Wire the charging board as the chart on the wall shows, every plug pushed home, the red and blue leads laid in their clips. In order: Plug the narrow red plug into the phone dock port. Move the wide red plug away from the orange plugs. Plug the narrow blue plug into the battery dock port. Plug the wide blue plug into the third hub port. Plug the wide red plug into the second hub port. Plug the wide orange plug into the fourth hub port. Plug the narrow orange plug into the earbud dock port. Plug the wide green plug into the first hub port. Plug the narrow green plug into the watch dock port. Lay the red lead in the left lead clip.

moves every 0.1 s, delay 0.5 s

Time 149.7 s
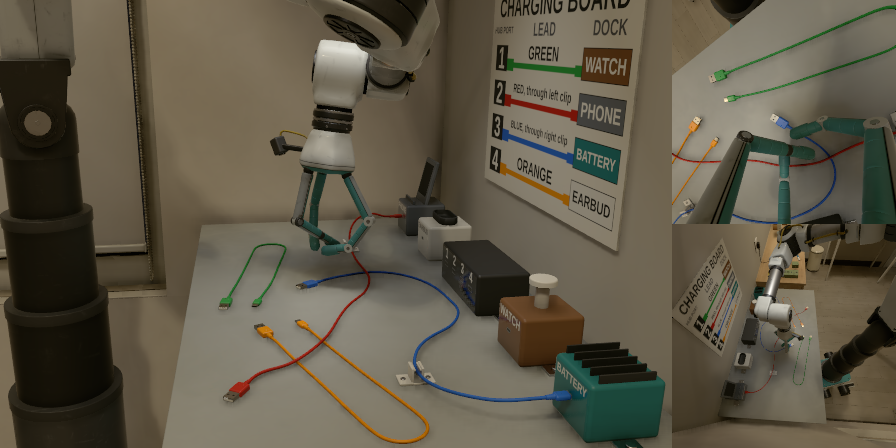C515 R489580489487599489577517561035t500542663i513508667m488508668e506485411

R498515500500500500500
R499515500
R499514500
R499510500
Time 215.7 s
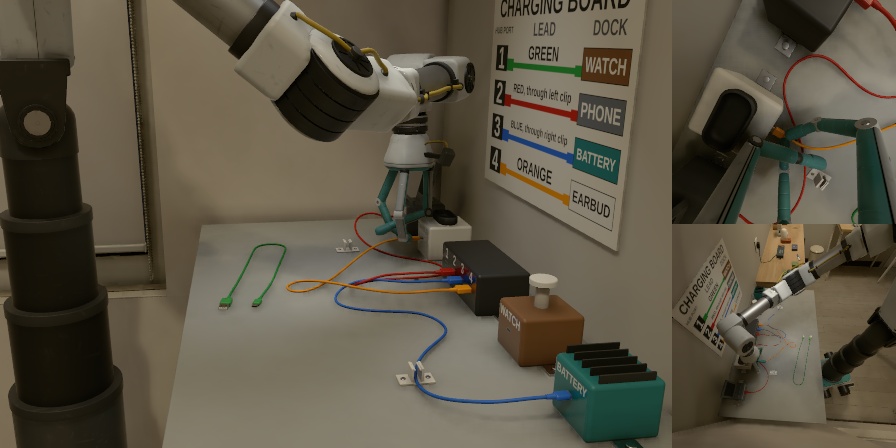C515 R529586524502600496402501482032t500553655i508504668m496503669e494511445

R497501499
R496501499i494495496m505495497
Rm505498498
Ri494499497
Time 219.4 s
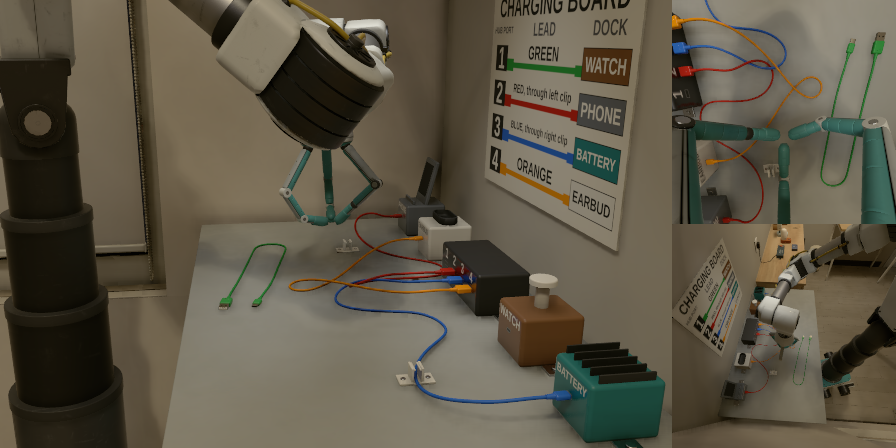C515 R494573501507600494415509553013t500488666i511506666m488507666e493508417

R459515467497532499500e427542471
R473520478497521500500e436533477
R486518488498511499500e461518486
R496512497
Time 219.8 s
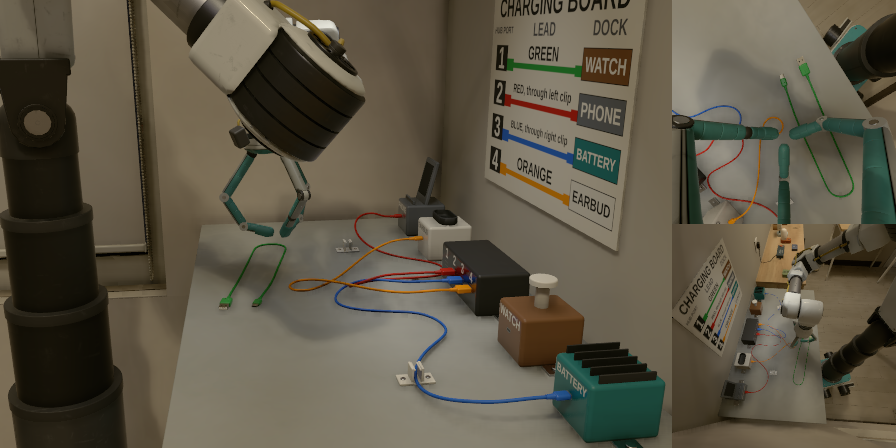C515 R475573485505599489454512588016t500486667i512508667m487508668e487510406

hold
R499501501
hold
hold
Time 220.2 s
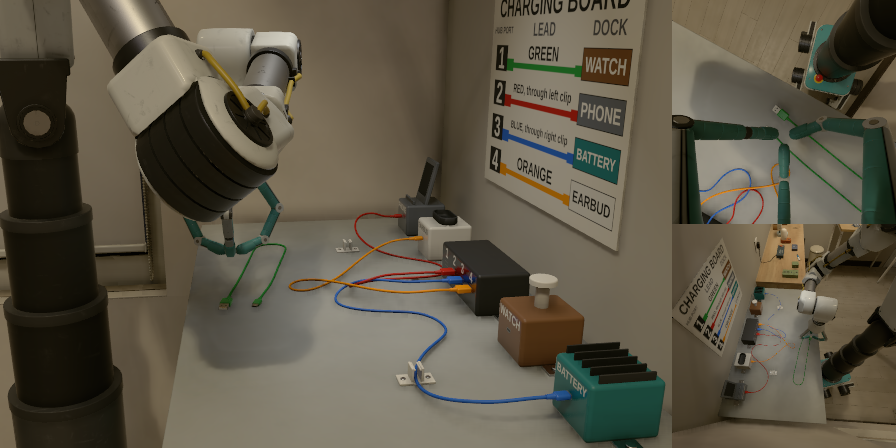C515 R460577472500599484493516598016t500486667i512508667m487508668e466522397

hold
hold
Rt500507506
hold
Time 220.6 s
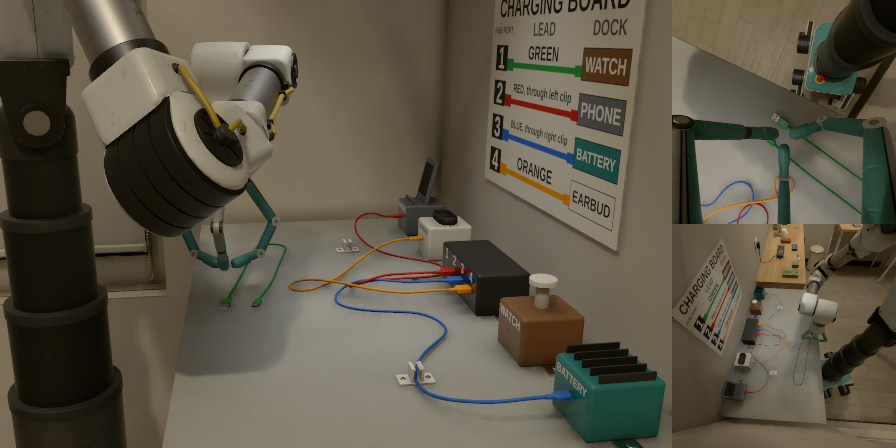C515 R459580471500599483496517598016t500486667i512508667m487508668e462524396

Rt500507505
Rt500507505
Rt500507505
Rt500507505
Rt500509502
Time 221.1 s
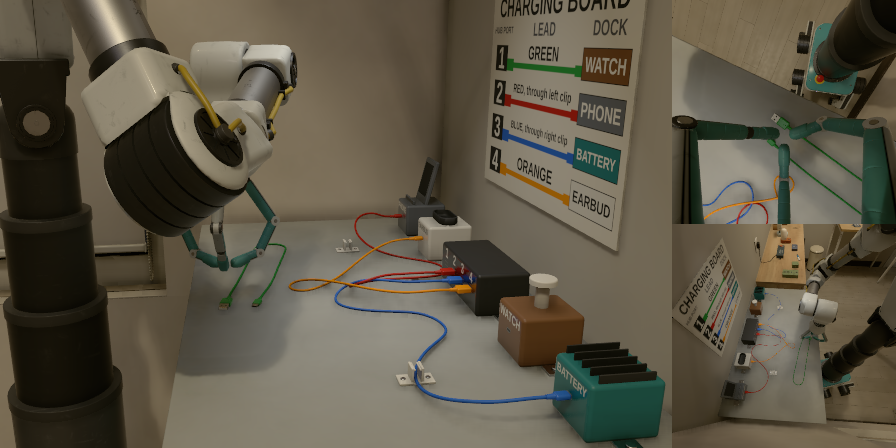C515 R459580471501599483496517598014t500489671i512508667m487508668e462524396

Rt500512500
Rt500513497
Rt500514495
Rt500515494
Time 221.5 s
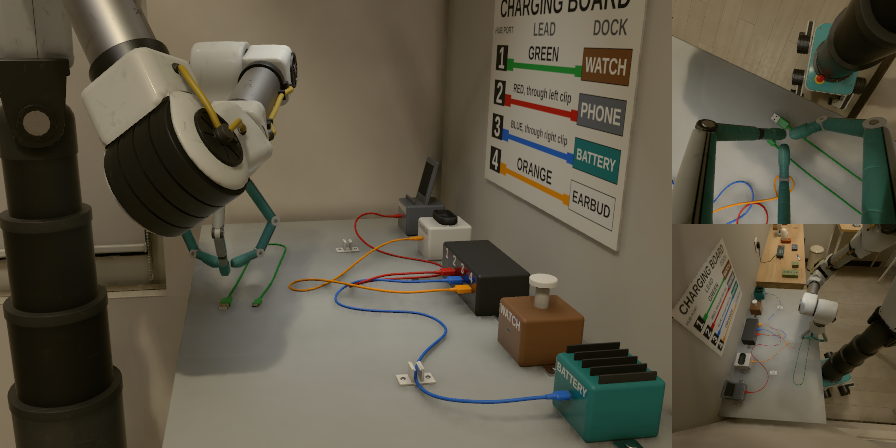C515 R459580471501599483496517598008t500498678i512508667m487508668e462524396

Rt500514494
Rt500514493
Rt500514492
R499501500t500514492
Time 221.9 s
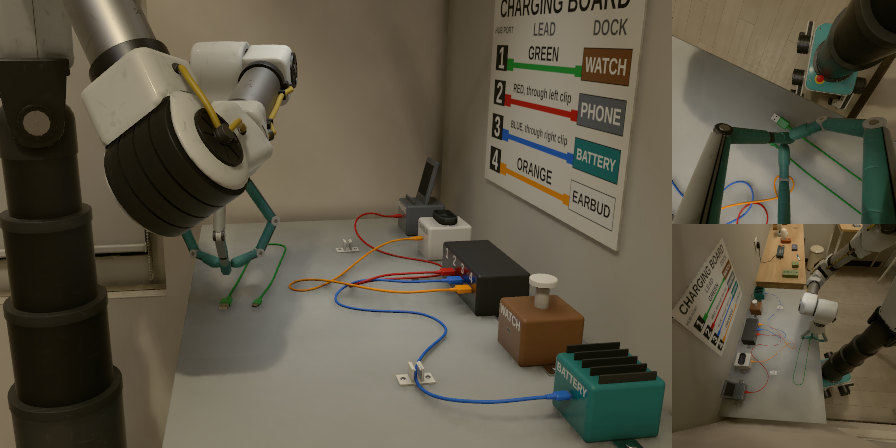C515 R459580471501599483496517598015t500513677i512508667m487508668e462524396

R499504500t500513491
R499508500t500513491
R499511500499501500500t500510492
R499514500
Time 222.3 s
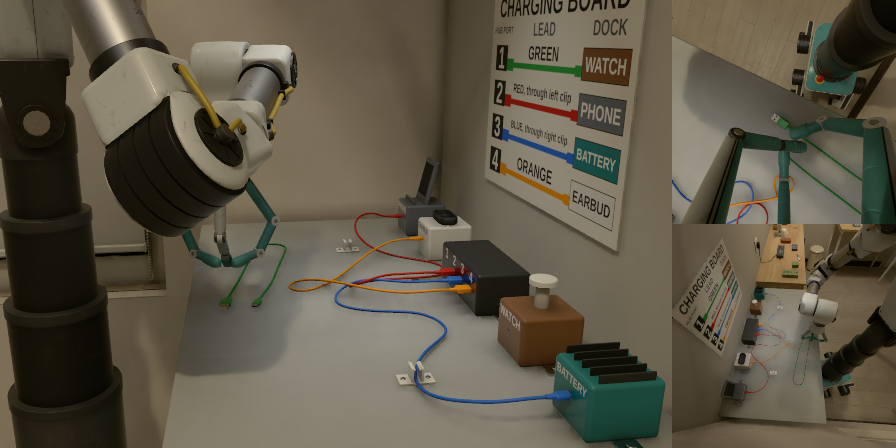C515 R459580471501599483496517598028t500531669i512508667m487508668e462524396

R500515500
R500516500
R500515500
R499515500
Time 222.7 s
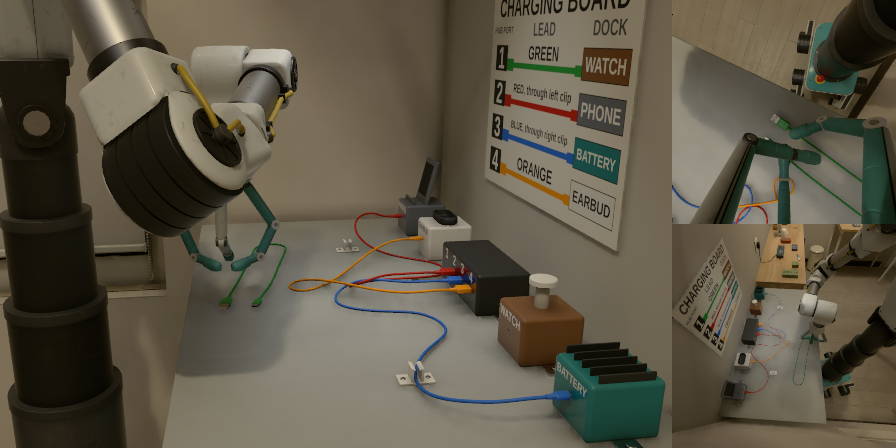C515 R459582471501599483496517598039t500549657i512508667m487508668e462524395

R499514500
R499510500
R499507500
hold
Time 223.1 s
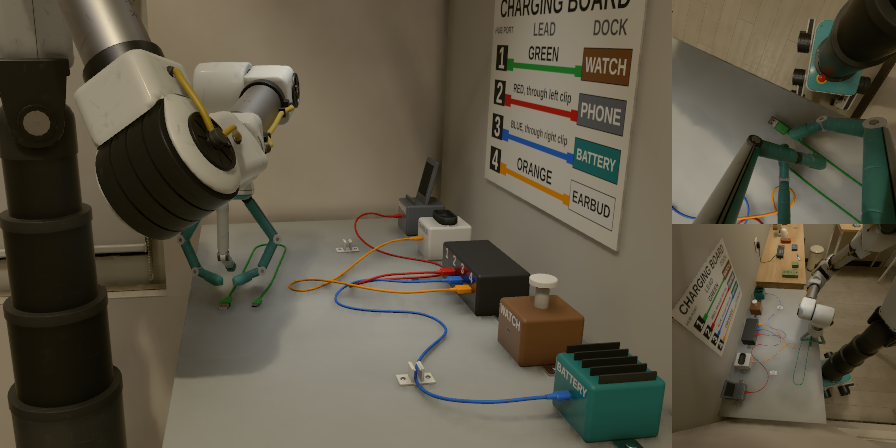C515 R459587471500598482497518598042t500553654i512508667m487508668e461525395

hold
hold
Ri492495505m509495505
hold
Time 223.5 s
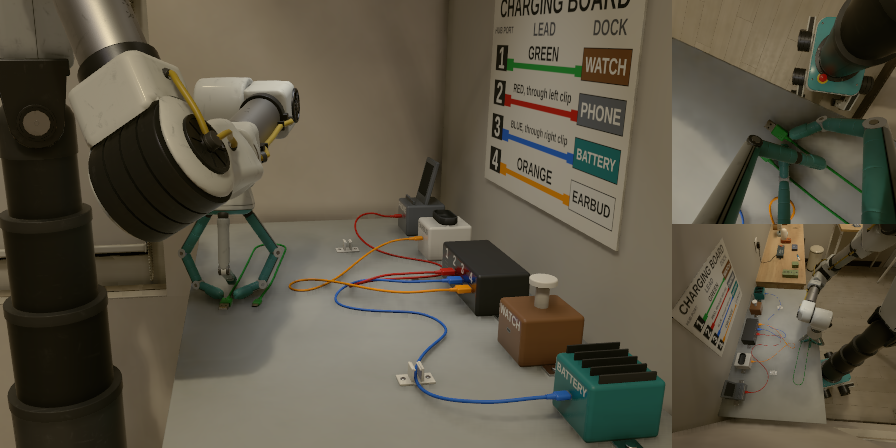C515 R459592471500598482497518598042t500553654i512508667m487508668e459525394

Ri484490489m509495505
Ri484491488m513493497
Ri484492489m517491488
Ri485496492m517495489
Rm515498491
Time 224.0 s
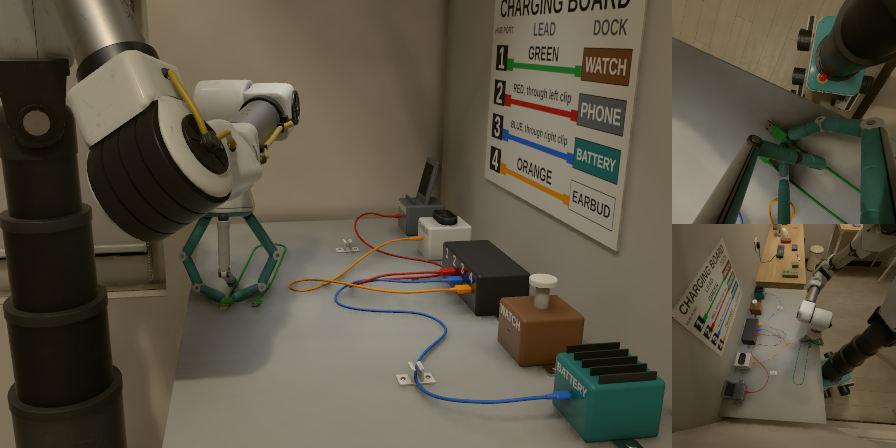C515 R459592471500598483497517598036t500553654i509505669m491505669e459525394

Ri484499492m514500493
hold
hold
R499494501
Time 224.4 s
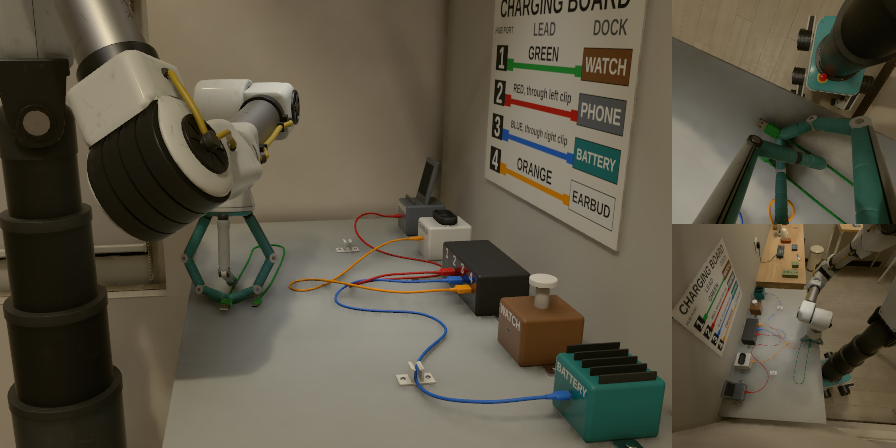C515 R459592471500598482497518598031t500553654i507497668m495497669e459525394

R499487501500499500500
R502475503500496500500
R507466505499490500500
R517465510499479499500
R526471515499469500500
R533479518499462500500e545477515
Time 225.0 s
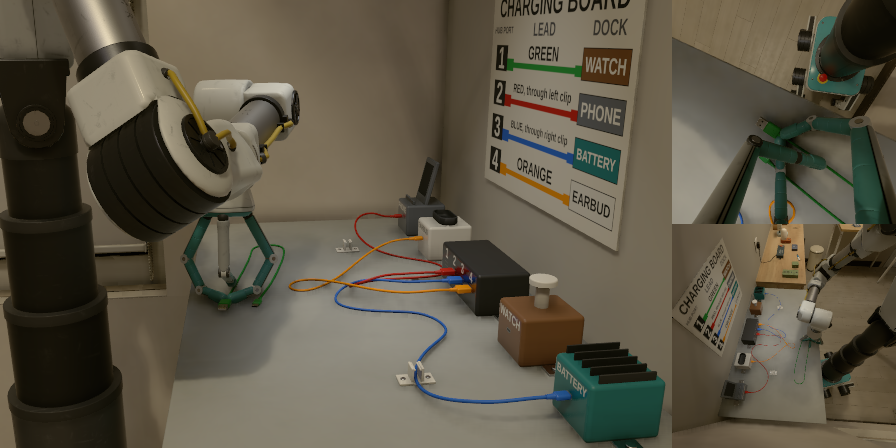C515 R459592470500598482497518598031t500553654i506498668m495497668e459525394

R535484519498459500500e554466514
R537488518499458499500e559454511
R538492517499458500500e552453506
R540495514500459500500e538458498
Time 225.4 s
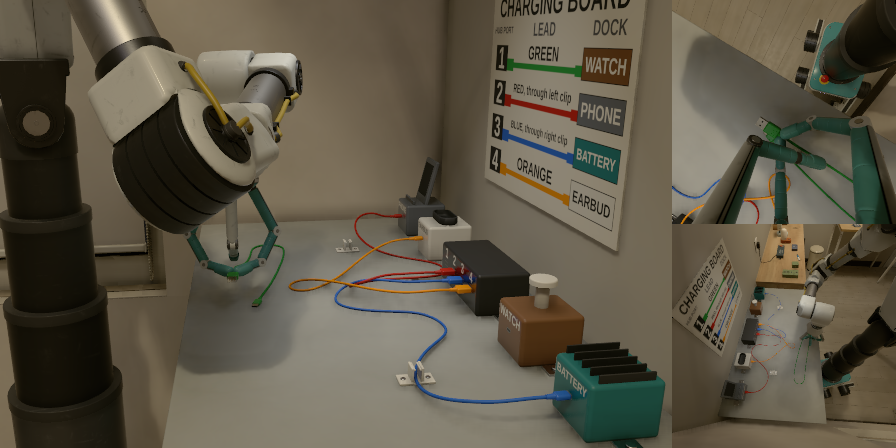C515 R463582472503598482482518597031t500553654i506498668m495497668e464524397

R541499512500459501500
R543502510501459501500
R544505508501458501500
R547507508501458501500
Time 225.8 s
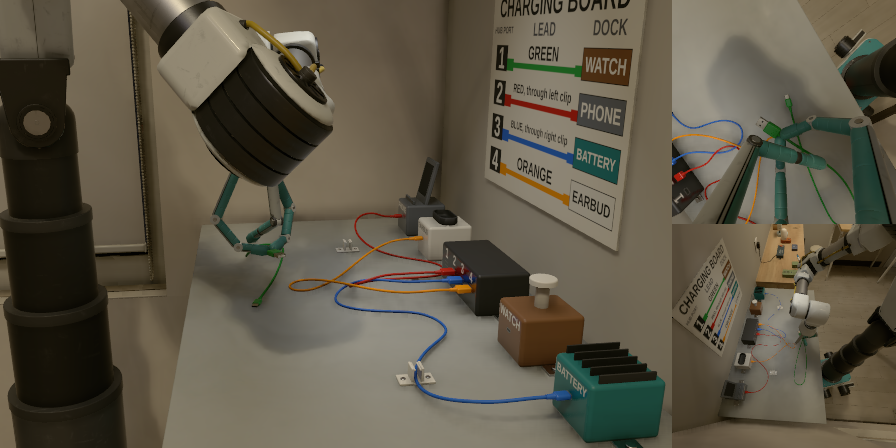C515 R476577479512598485439520577031t500553654i506498668m495497668e481514403

R548508508500459501500
R550511508500464501500
R550514507500471501500
R546516507501482500500
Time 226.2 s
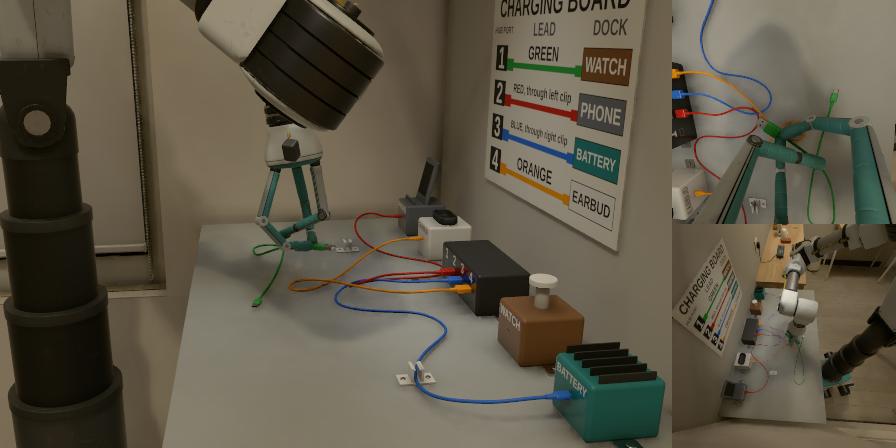C515 R491577483517598492410519539031t500553654i506498668m495497668e492502402

R539516506
R532511505
R526506504
R518502503
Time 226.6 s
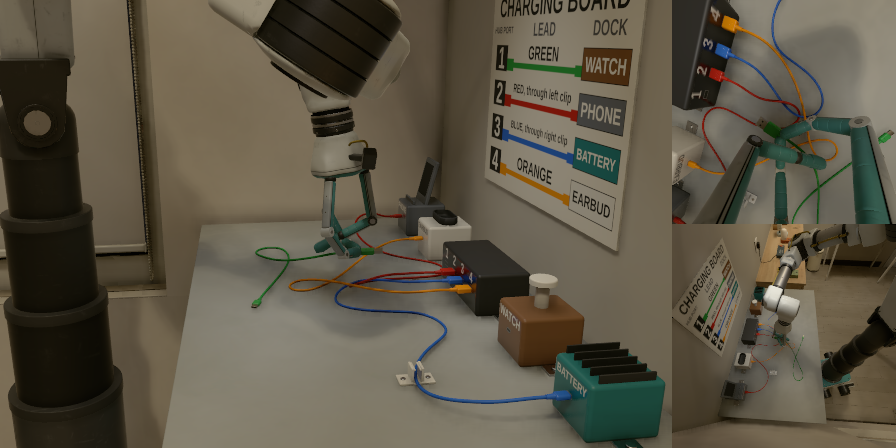C515 R508580487517599499402517495031t500553654i506498668m495497668e495495399

R511500503
R505499502
hold
hold
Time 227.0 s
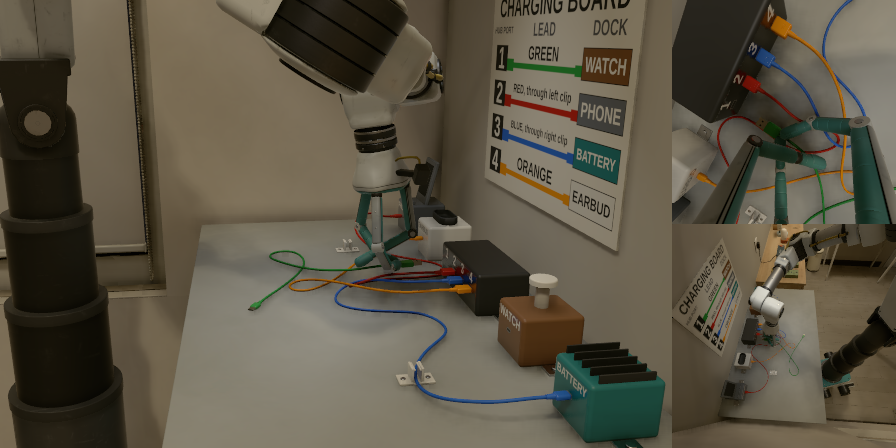C515 R522586488516599502403516483031t500553654i506498668m495497668e497494401

hold
R500498501500499501500
R502498501499498502500
R505498502499497503500
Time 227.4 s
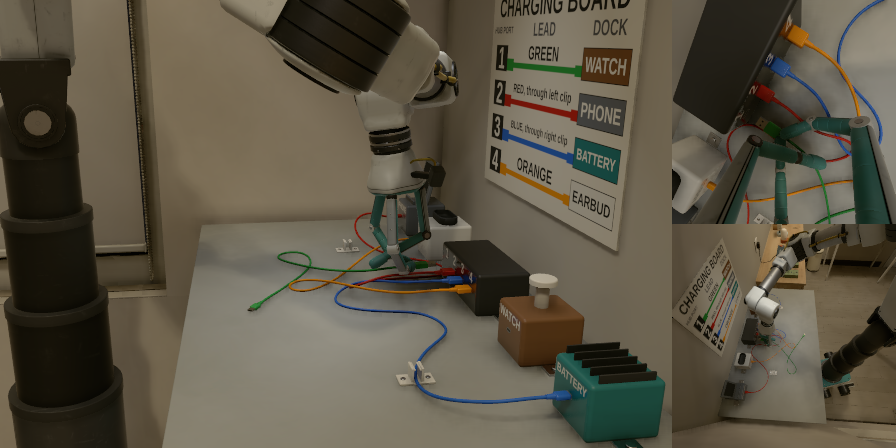C515 R526586489516599502403517484031t500553654i506498668m495497668e497494403

R507498502499497504500
R507498502
R505498501
R502499501
hold
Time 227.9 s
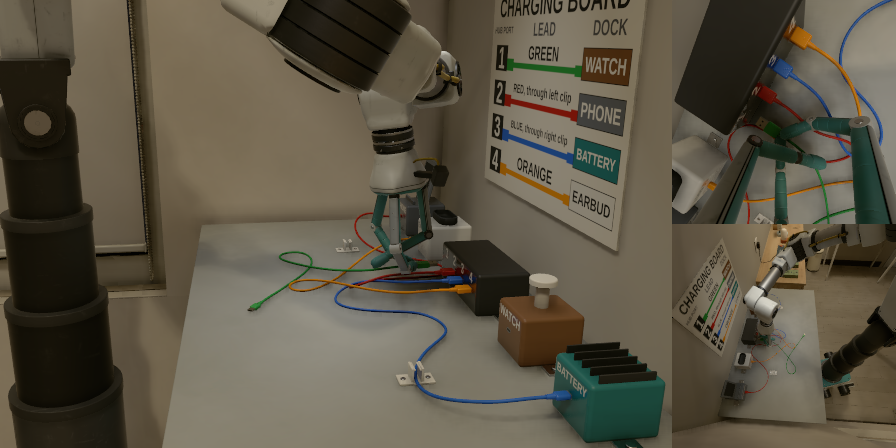C515 R527586489515599502403515482031t500553654i506498668m495497668e498494403

hold
hold
R499499500
R500499500
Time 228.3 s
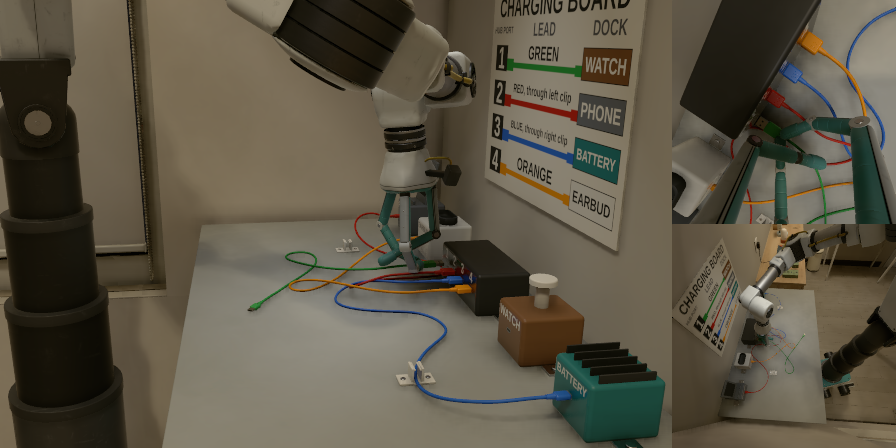C515 R529586490512599502403512480031t500553654i506498668m495497668e498494405

R501499501
R502499501
R504499502
R505499501
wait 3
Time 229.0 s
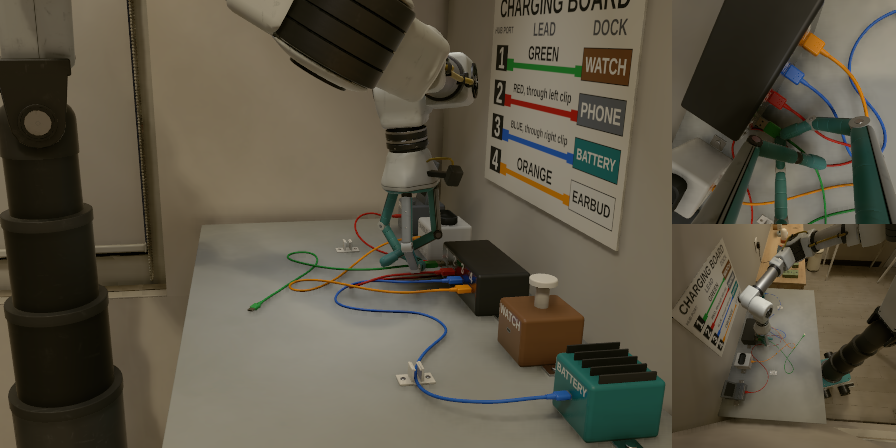C515 R530586490512599502403512480031t500553654i506498668m495497668e499494405

R504498501
R508497502i490498495m509499496
R512496502
R514496502e504495504
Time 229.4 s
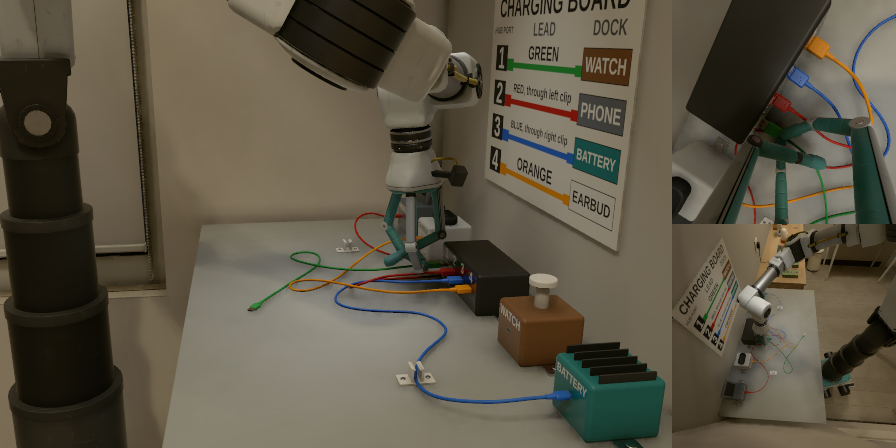C515 R531586490512599502403512480030t500553654i506499668m495498669e499494405

R514497502m510496495
R514496502i491494494m509495495
R513497501
R510497501
R502499500
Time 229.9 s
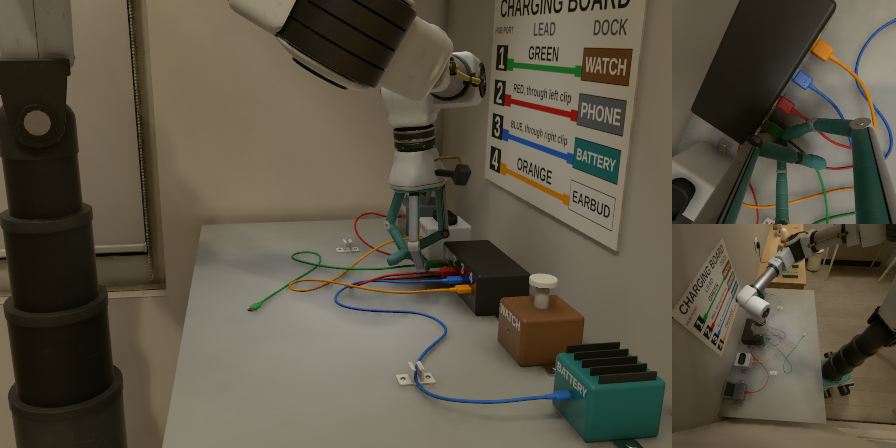C515 R533586490512599502403512480030t500553654i506501669m494500669e499493406

R498499499
R497499499
hold
hold
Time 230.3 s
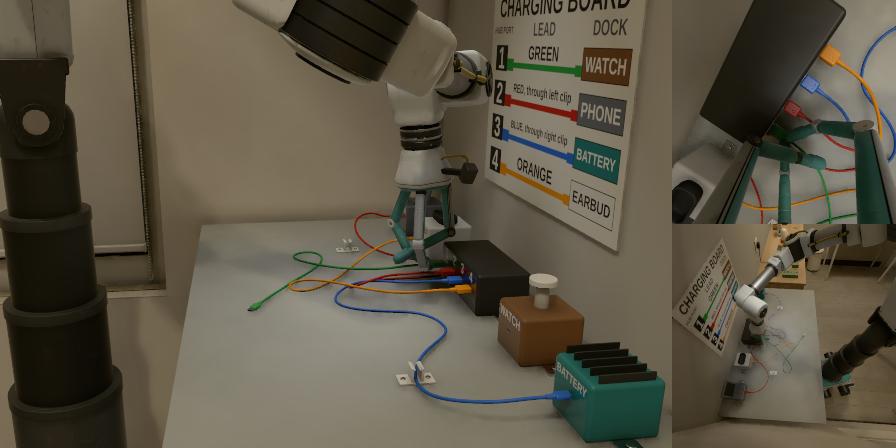C515 R535585491512599502403512480033t500553654i506505670m494505670e500492407

hold
Ri503502502m497502502
hold
Ri503502502
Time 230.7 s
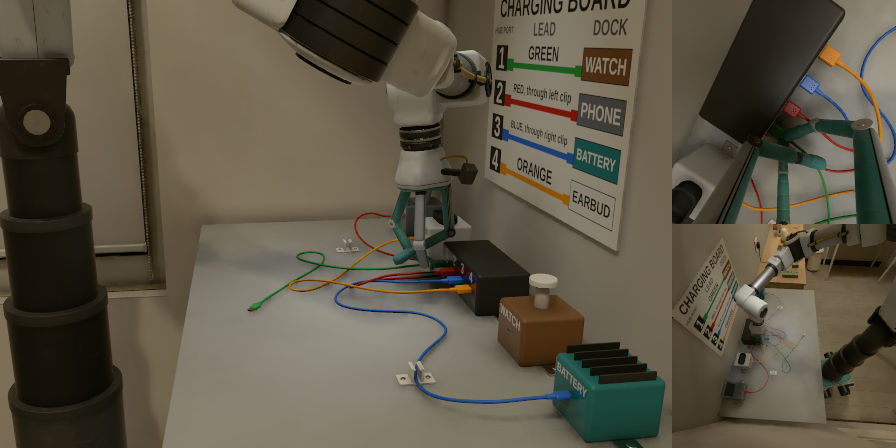C515 R534586491512599502403512480031t500553654i506502669m494501670e500492407

Ri504501502m496502502
Ri504501502
Ri504501502m496502502
Ri504502502m497502502
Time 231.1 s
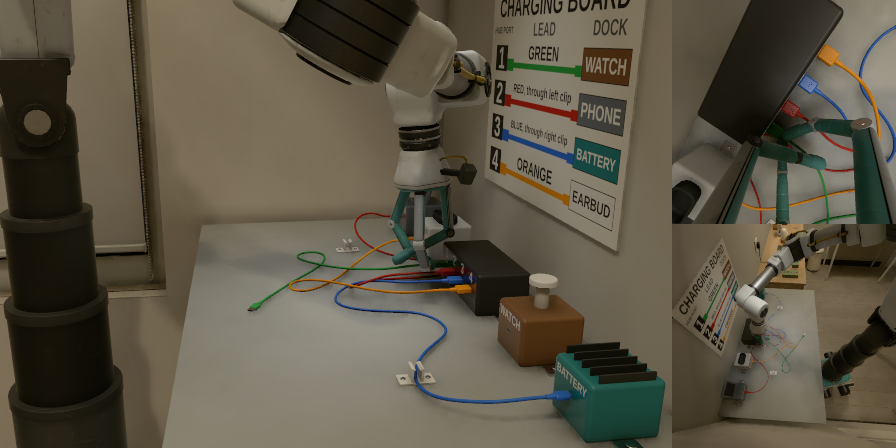C515 R534586491512599502403512480032t500553654i507502670m493501670e500492407

Ri503503502m497503502
Ri503503502m497503502
Ri503503502m497503502
Ri503503502m497503502
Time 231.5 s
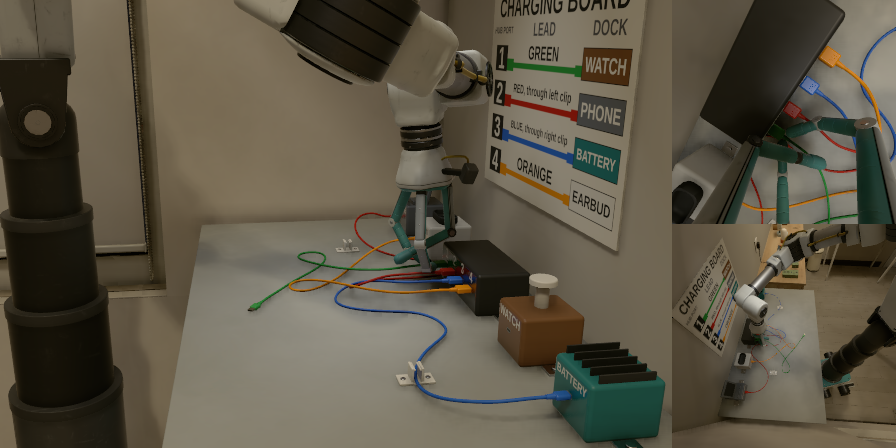C515 R535586491512599502403512480038t500553654i510504672m489504673e500492407

Ri503503502m497503502
Ri503503502m497503502
R498498500t500484507i497499492m506497491
R494493500t500451514i499500490m505497490
R488486499500501500500t500435516i499500491
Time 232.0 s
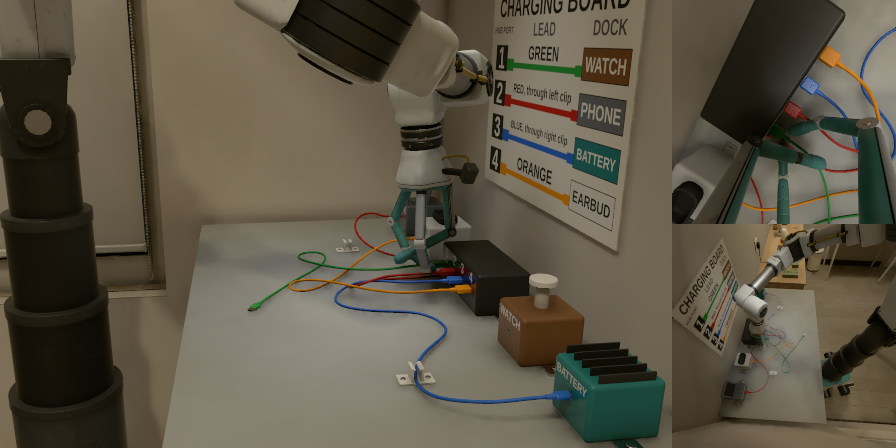C515 R535585491512599502403512480043t500553654i513506674m485508675e500492407

R476474497500504500500t500454506i501501499m500500498
R465466494500508500500t500478499
R456469490500520500500t500495497i501500502
R451479486500533500500
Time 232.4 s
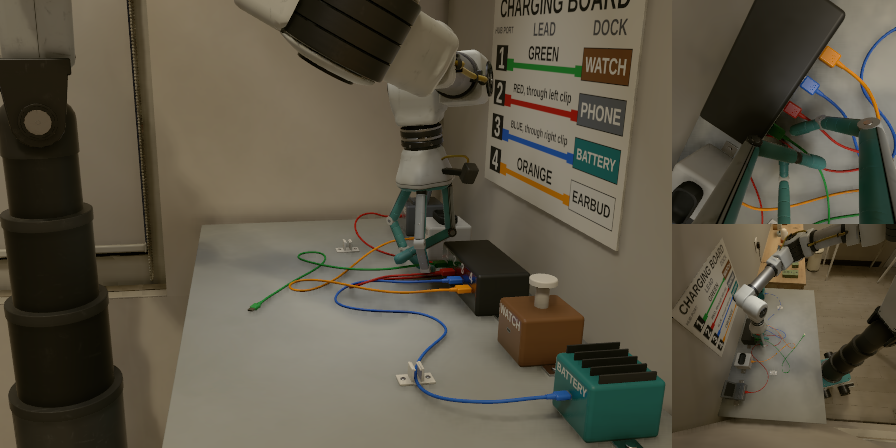C515 R535585491512599502403512480043t500549656i513507673m483510676e500492407

R450490483500543501500i500500501
R452495483500547501500
R453498482500548501500
R453498482500548500500
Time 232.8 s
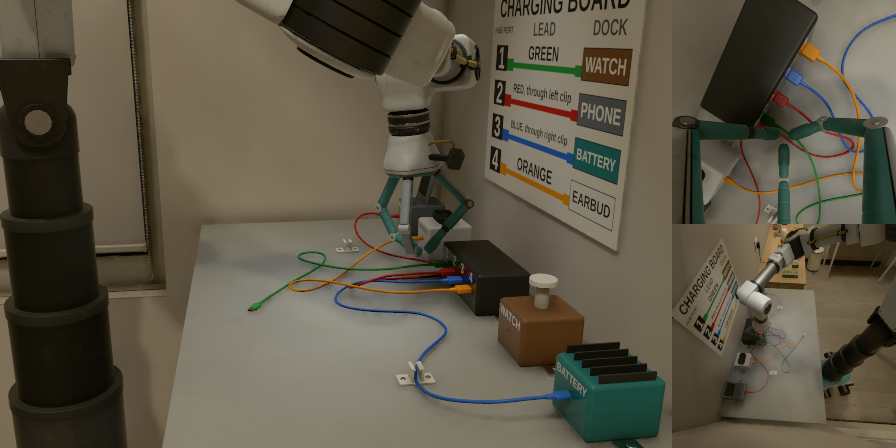C515 R528579489512599501402512484015t500487669i512508666m487507667e500490403

R453499482499548500500e487512489
R453498483499547500500e487511489
R453499483500547501500e485511488
R454498483500546501500
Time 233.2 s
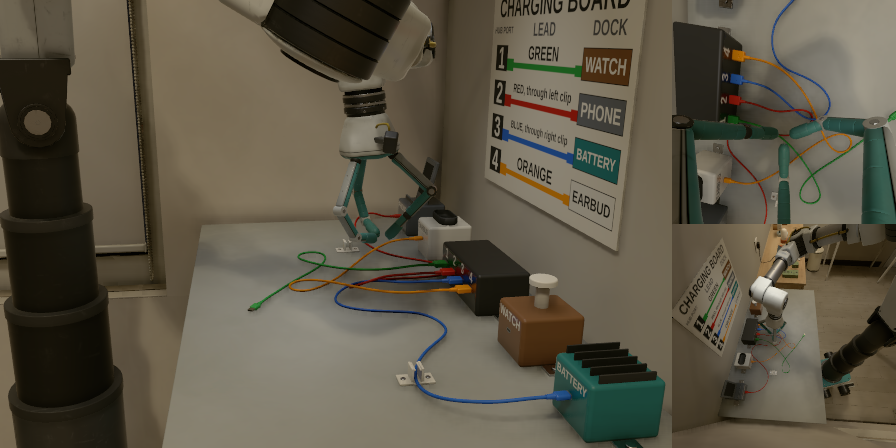C515 R512573484512599497404512527017t500485668i513507668m487507667e496492398

R462499486500539501500
R471499489500530501500
R478499492500523500500
R480499494500520500500e483513491
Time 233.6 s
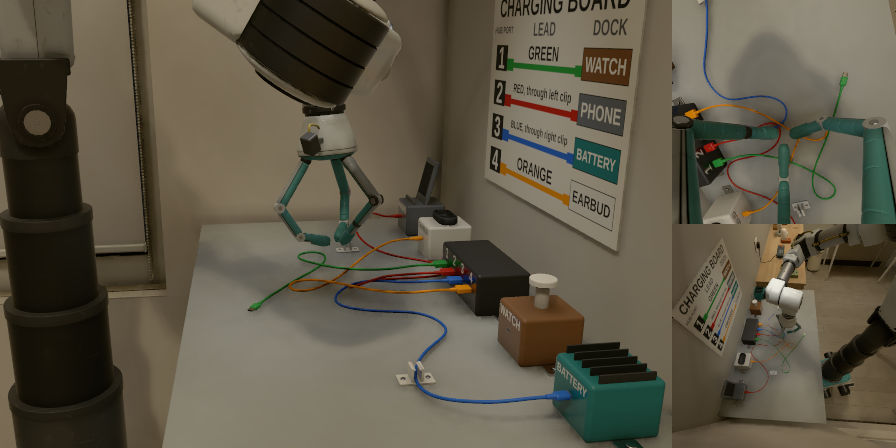C515 R496573477508599491434512574017t500485668i513508668m487507667e492496395

R480500494500519500500e464532493
R479506494500520500500e441551494
R477512492499522500500e425558496
R478516491499521500500e426549498
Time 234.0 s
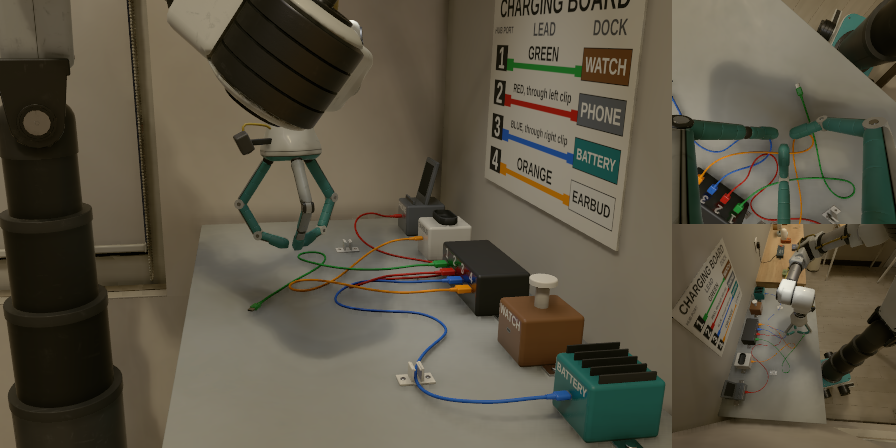C515 R483573472503599489475511596017t500485668i513508668m487507667e486500391

R485517493499514500500e448530498
R493515496
hold
R500504501
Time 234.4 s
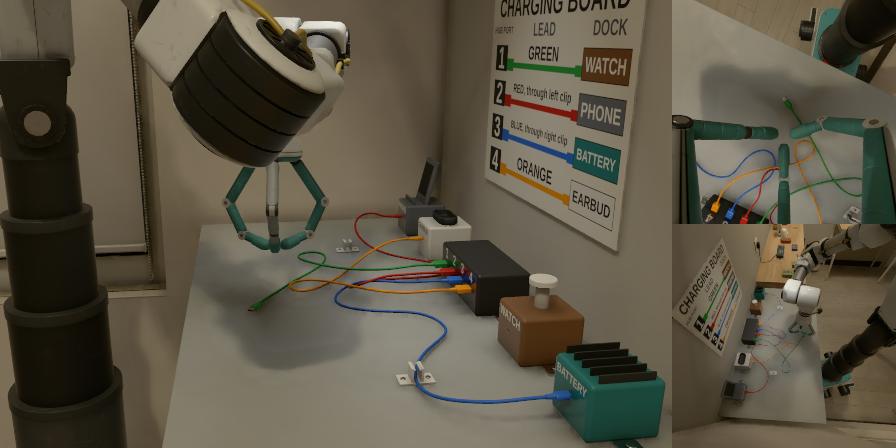C515 R476573470500599489498511599017t500485668i513508668m487507667e476510389

R499500501500500499500
hold
hold
Rt500507506
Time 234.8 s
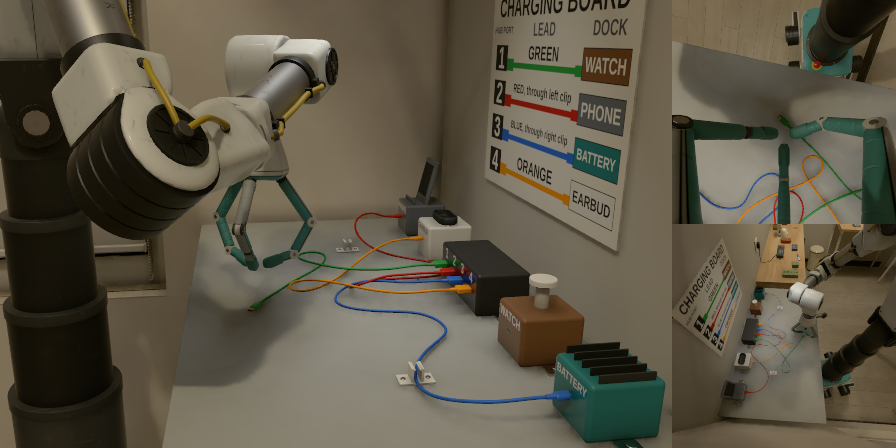C515 R470579467497599489517512598017t500485668i513508668m487507667e457523389

hold
Rt500507506
Rt500507505
Rt500507505
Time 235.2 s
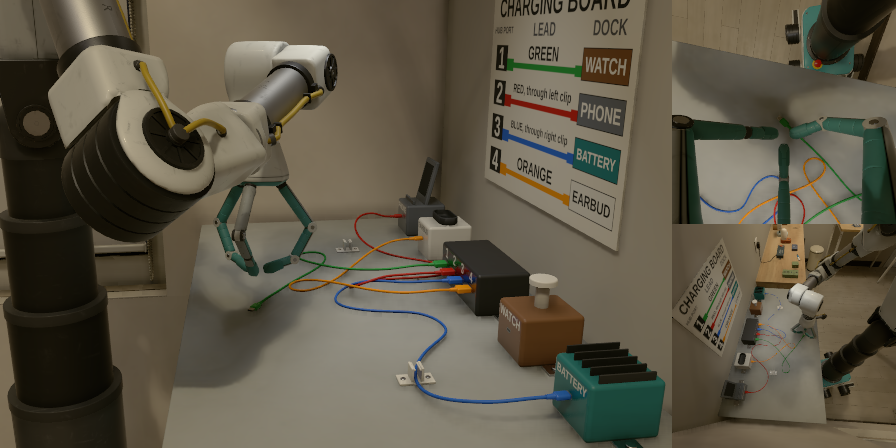C515 R470580467498599489517512598017t500485668i513508668m487507667e456523389

Rt500507505
Rt500510502
Rt500512499
Rt500514496
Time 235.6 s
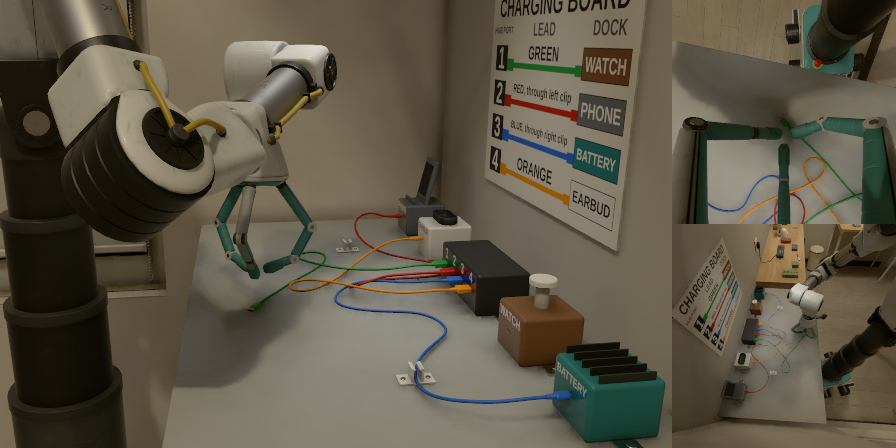C515 R470580467498599489517512598012t500492674i513508668m487507667e456523389

Rt500515495
Rt500514494
Rt500514494
Rt500514493
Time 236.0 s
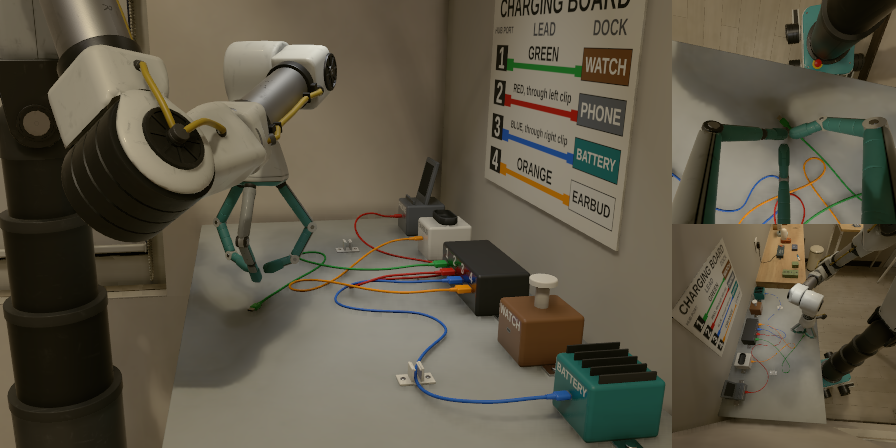C515 R470580467498599489517512598008t500501680i513508668m487507667e456523389

Rt500514493
R499502501t500514492
R499505501t500513491
R499510501t500513490
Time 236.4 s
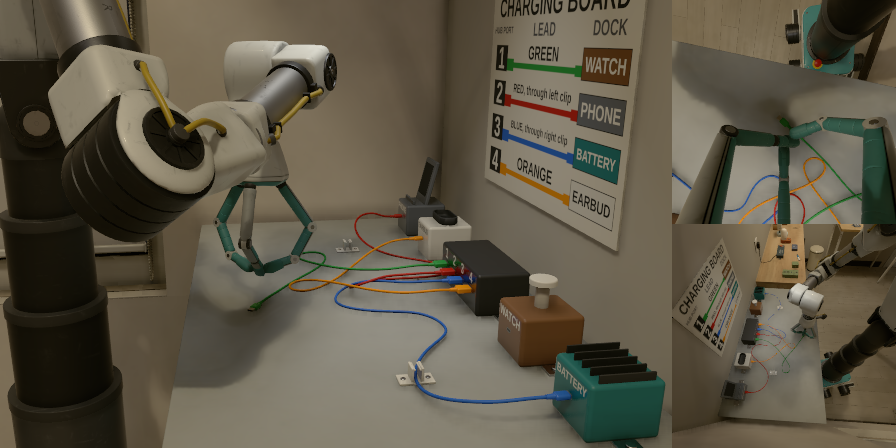C515 R470580467498599489517512598021t500521674i513508668m487507667e456523389

R499514500499500500500t500510492
R499518500
R499519500
R499519500500500499500
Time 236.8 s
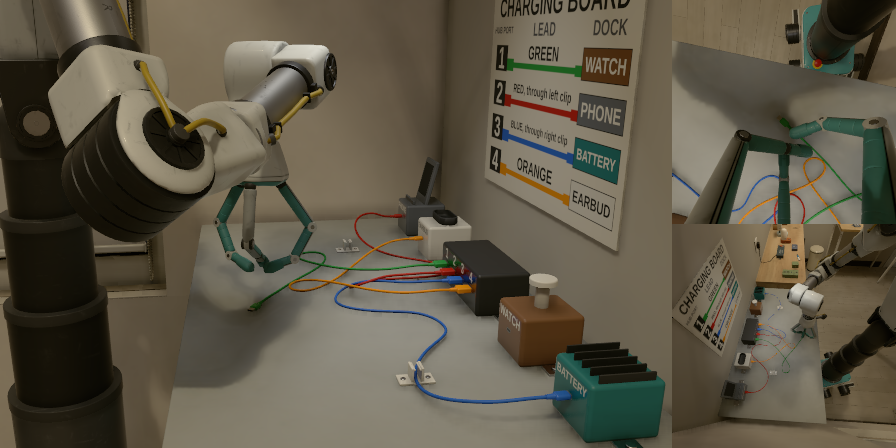C515 R470580467498599489517512598033t500539665i513508668m487507667e456523389

R499518500
R499514500
R499509501
hold
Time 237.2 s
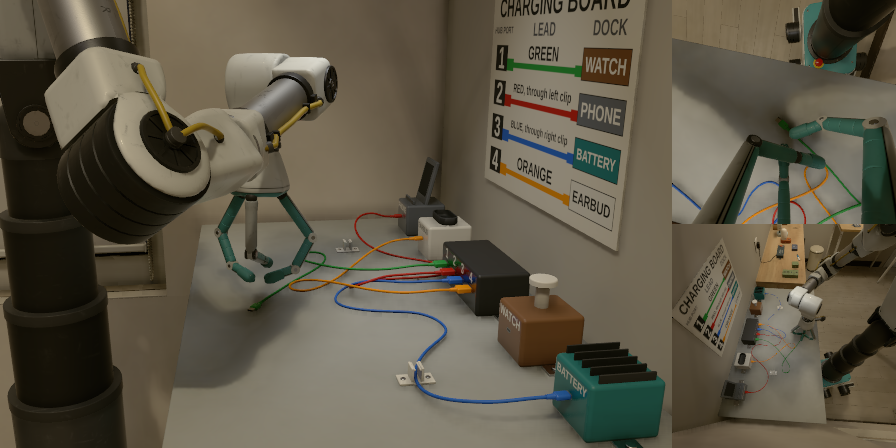C515 R471585467497599488517512598042t500553655i513508668m487507667e455524389

hold
hold
Ri491495504m509495504
hold
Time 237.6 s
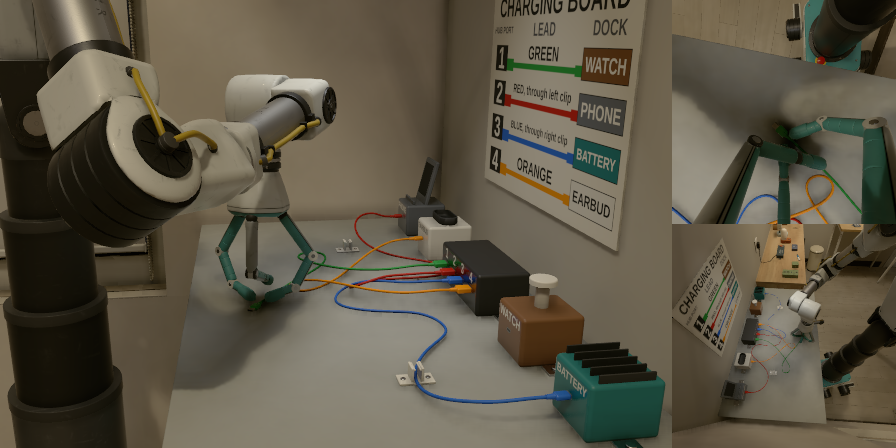C515 R471591467498599488517513598042t500553654i513508668m487507667e453525389

Ri491495504m516491488
R499501499i491495504m517491488
Ri483491488
Rm516495491
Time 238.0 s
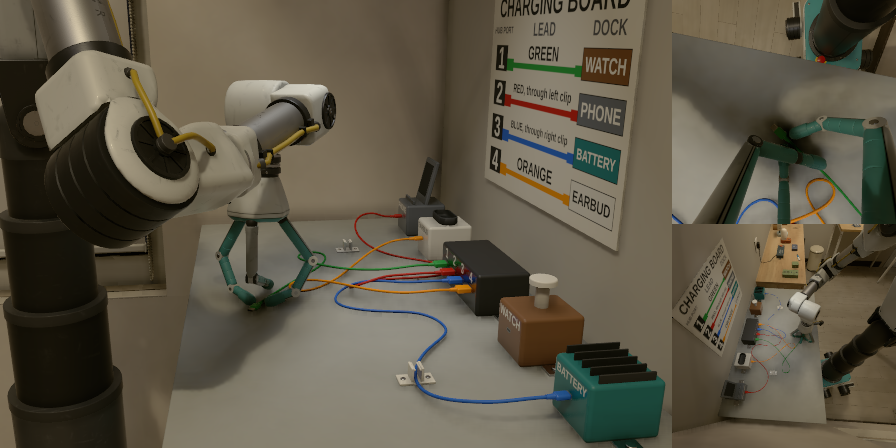C515 R471593467498599488517512598042t500553654i513507668m487507668e453525389

Ri483496488m516498491
Ri485499492
hold
Ri486499493
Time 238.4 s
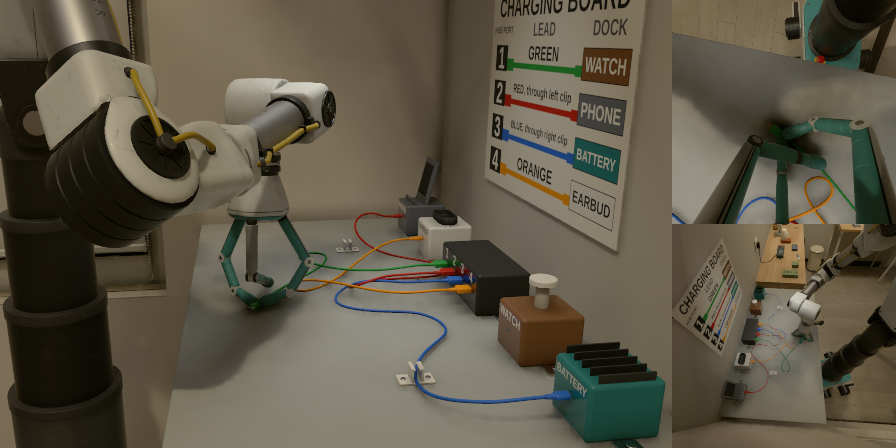C515 R471592467498599488517512598031t500553654i507501671m494499668e453525389

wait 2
R499494501
R499487500500499500500
R502475498500496500500
R506466493500490500500
R513466485500479500500
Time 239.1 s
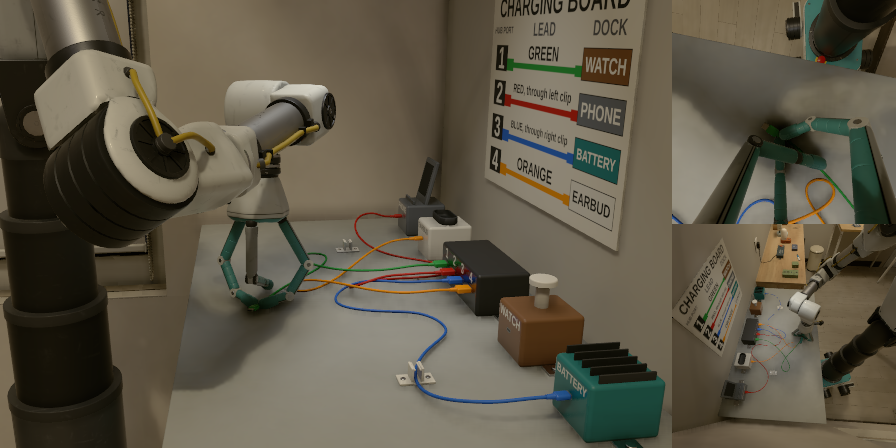C515 R471593467498599488517512598031t500553654i505497668m494497668e453525389

R520472477500469500500
R524480471500462500500
R526484469501459500500
R526487469501458501500
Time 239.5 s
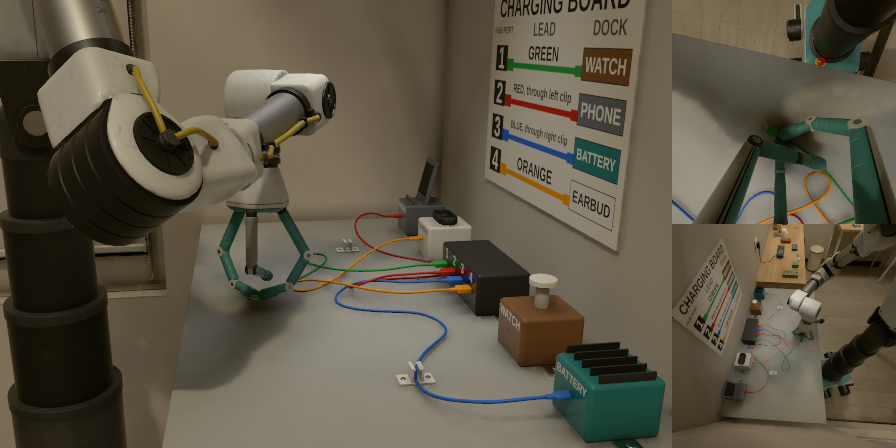C515 R471588466498599488515512598031t500553654i505497668m494497668e454524388

R527489470501458501500
R529492470500458501500
R532495470500458501500
R535498470501458500500
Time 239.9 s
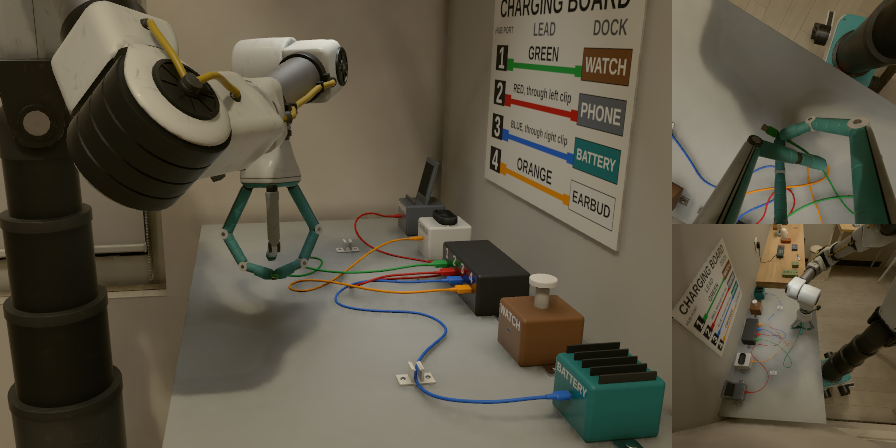C515 R478579458503599489479512597031t500553654i505497668m494497668e461514381

R538500470501458500500
R540503470501458501500
R542506471501458501500
R544508471501458501500
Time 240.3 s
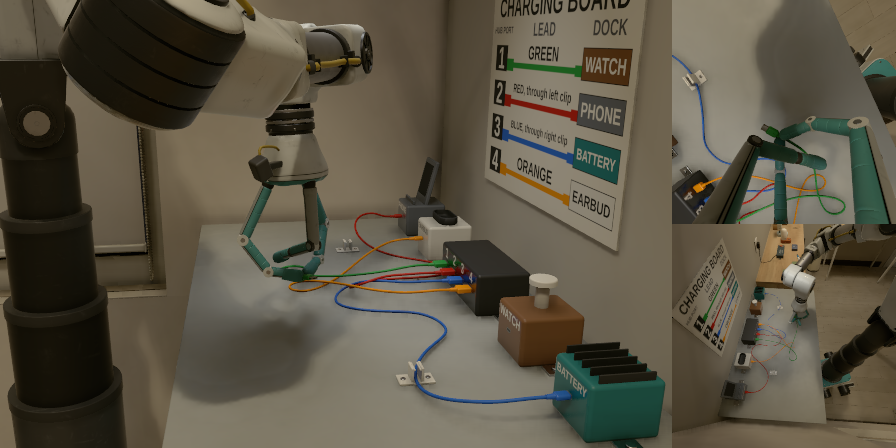C515 R488576448506599492435510575031t500553654i505498668m494497668e466497369

R545509472500459500500
R547512476500464500500
R547514483500471500500
R544516492500482500500
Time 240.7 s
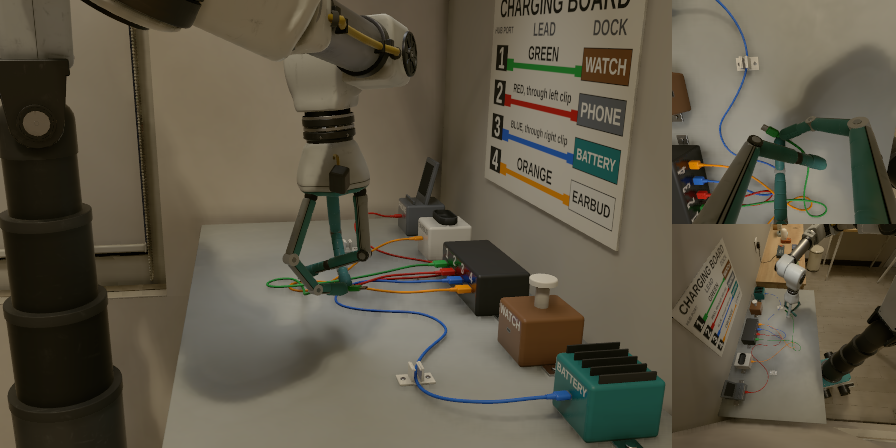C515 R502576438508600496407509535031t500553654i505498668m494497668e467481361

R539515499500491500500
R532511503
R526506504
R518502503
